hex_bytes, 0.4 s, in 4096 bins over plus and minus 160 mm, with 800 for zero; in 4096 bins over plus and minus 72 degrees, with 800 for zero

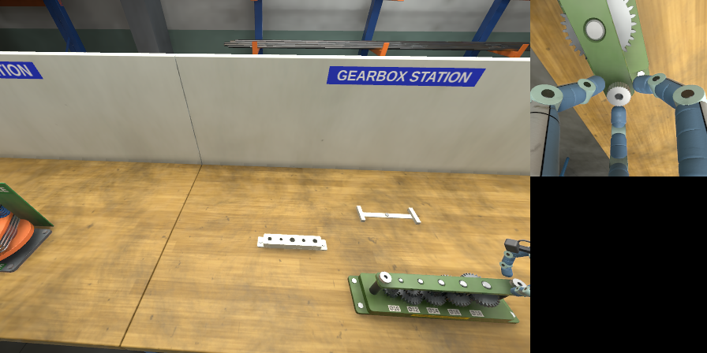R 608 519 199, -1 100 0, 79 1 62, 35, tips 0 -25 147, 22 13 146, -22 13 146. Base. Camera 646, 0 66 75, 100 0 0

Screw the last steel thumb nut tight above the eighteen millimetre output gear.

8008008008047F92FCC15800800800800800800800800800800800800
